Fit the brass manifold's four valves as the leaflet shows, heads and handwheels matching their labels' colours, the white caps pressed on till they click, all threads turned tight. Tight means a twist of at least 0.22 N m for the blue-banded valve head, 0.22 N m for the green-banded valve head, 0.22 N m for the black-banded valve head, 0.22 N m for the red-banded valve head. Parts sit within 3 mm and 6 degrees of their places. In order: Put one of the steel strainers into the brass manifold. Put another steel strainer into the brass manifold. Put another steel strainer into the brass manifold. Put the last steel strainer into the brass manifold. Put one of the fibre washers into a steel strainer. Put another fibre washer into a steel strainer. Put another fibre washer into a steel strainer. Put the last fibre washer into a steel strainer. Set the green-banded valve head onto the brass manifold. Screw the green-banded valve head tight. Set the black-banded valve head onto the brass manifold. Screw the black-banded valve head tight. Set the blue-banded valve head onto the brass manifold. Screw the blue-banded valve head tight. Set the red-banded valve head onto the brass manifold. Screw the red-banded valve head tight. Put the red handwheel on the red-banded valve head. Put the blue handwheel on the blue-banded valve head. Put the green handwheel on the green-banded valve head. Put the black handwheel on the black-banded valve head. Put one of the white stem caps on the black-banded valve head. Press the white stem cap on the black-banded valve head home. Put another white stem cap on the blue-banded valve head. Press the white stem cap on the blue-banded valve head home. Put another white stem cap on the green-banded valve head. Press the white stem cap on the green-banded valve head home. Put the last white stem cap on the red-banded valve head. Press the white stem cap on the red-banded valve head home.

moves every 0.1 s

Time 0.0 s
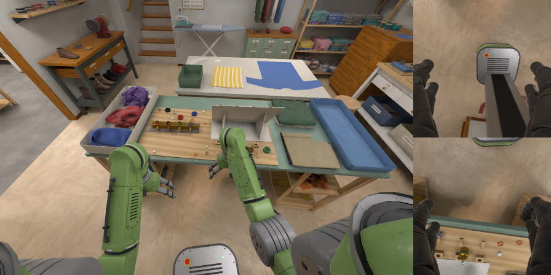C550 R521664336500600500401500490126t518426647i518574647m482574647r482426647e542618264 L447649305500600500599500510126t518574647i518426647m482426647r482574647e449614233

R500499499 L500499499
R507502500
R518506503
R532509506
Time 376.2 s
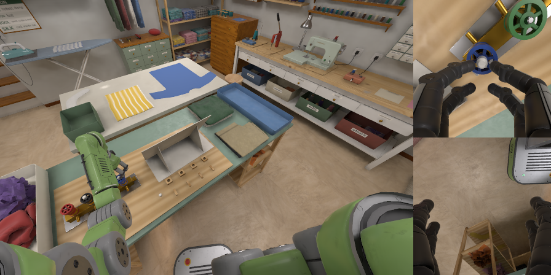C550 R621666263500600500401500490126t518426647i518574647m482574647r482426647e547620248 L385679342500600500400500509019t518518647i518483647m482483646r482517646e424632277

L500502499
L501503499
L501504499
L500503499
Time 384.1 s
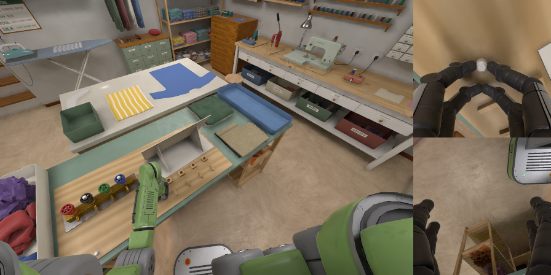C550 R620666263500600500401500490126t518426647i518574647m482574647r482426647e547620249 L440706325500600500496500600011t518513646i518485646m482495646r482506646e447644248

L490481499
L481478500
L468475500500500501500
L457473500
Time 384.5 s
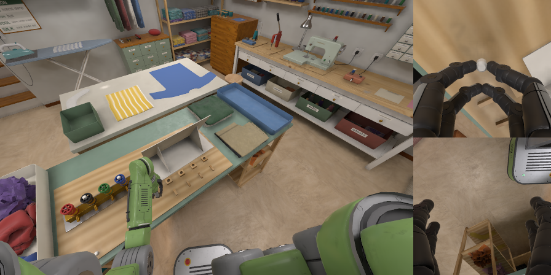C550 R620666263500600500401500490126t518426647i518574647m482574647r482426647e546620249 L431696325500600500496500600011t518513646i518485646m482495646r482506646e446643250

L451473500
L449474500
L449476500
L449476501
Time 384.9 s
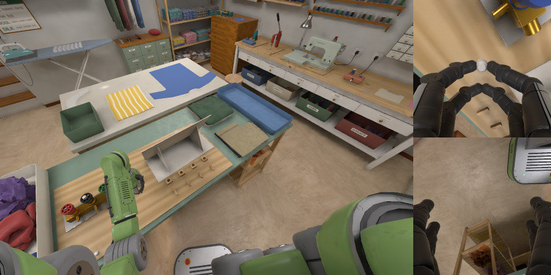C550 R620666263500600500401500490126t518426647i518574647m482574647r482426647e547620249 L410685325500600500496500600011t518513646i518485646m482495646r482506646e440639256

L449477501
L448478500
L449480500
L452484500
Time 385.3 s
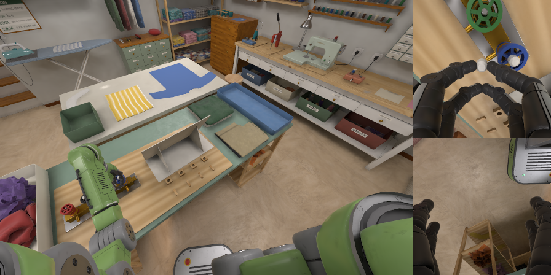C550 R620666263500600500401500490126t518426647i518574647m482574647r482426647e547620249 L387676325500600500496500600011t518513646i518485646m482495646r482506646e430632264

L463494499
L477502499
L490503499
hold
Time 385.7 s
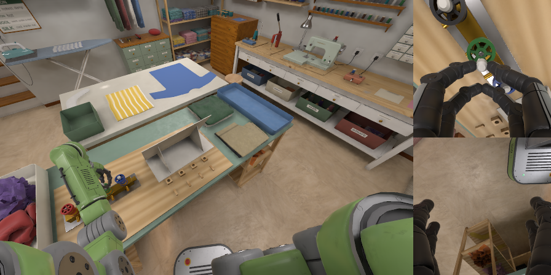C550 R621666263500600500401500490126t518426647i518574647m482574647r482426647e547620248 L376675325500600500496500600011t518513646i518485646m482495646r482506646e424630268

L501499499
hold
hold
hold
L501500499
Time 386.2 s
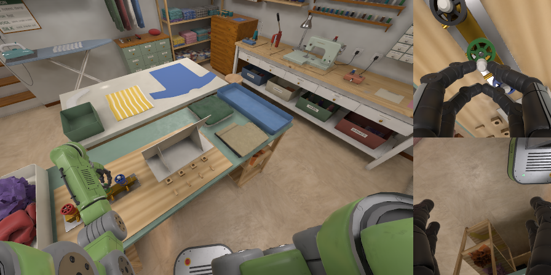C550 R620666263500600500401500490126t518426647i518574647m482574647r482426647e547620249 L376675326500600500496500600011t518513646i518485646m482495646r482506646e424630268

hold
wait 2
L497502498t500490496i500516494m500514493r500486493
L493505498t500487494i500519492m500517491r500483491
L494507498m500518491r500483491
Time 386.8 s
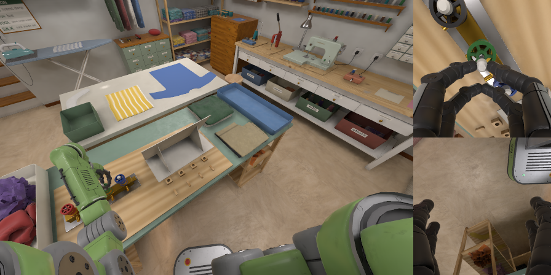C550 R620666263500600500401500490126t518426647i518574647m482574647r482426647e547620249 L374677325500600500496500600011t518513646i518486646m482495645r482506645e423630268

L498508499r500483491
L500507499
L501506499
L501503499
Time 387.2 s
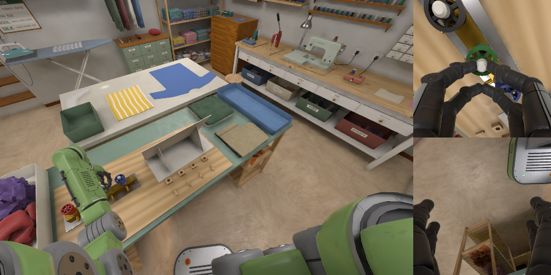C550 R621666263500600500401500490126t518426647i518574647m482574647r482426647e547620248 L374680325500600500496500600010t518512646i518486646m482495645r482506645e423631268

L501501499
hold
hold
Lt500490496i500514494m500513493r500487494
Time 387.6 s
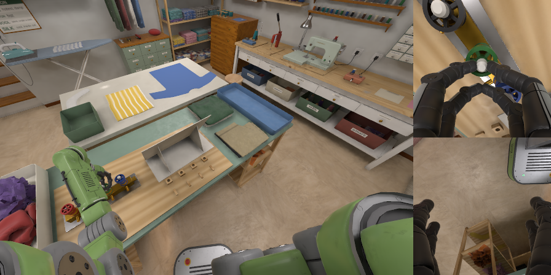C550 R620666263500600500401500490126t518426647i518574647m482574647r482426647e547620249 L374680325500600500496500600010t518512646i518486646m482495645r482506645e423631268

Lt500497499i500505498m500505498r500495498
Lt500501500i500499500m500499500r500501500
L500500499t500501500i500499500m500499500r500501500
Lt500502500i500499500m500498500r500502500
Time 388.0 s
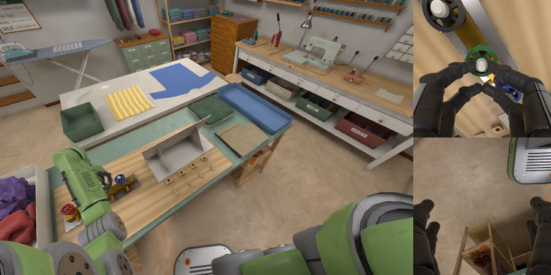C550 R620666263500600500401500490126t518426647i518574647m482574647r482426647e547620249 L374681325500600500496500600014t518514646i518484646m482493646r482507646e423631268

Lt500502500i500498500m500498500r500502500
Lt500503500i500497500m500498500r500503500
Lt500501500i500498500m500497500
Li500499500m500493500r500506500
